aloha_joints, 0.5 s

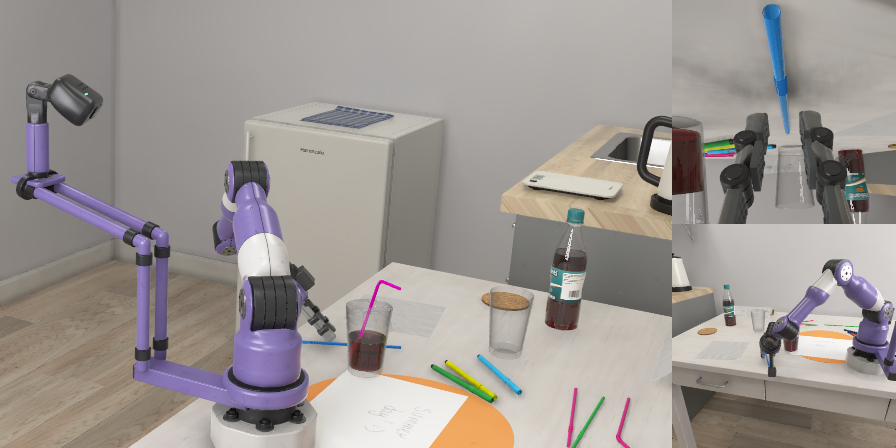R joints -40 52 87 57 38 -114, 367 70 28, 29 -63 -72, 91 43 0, 20. Camera -1117 -572 675, 88 38 -27, 41 -91 7
[-0.700, 0.900, 1.522, 1.003, 0.658, -1.982, 0.24]

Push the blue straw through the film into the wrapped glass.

[-0.703, 0.945, 1.495, 0.994, 0.653, -1.961, 0.24]
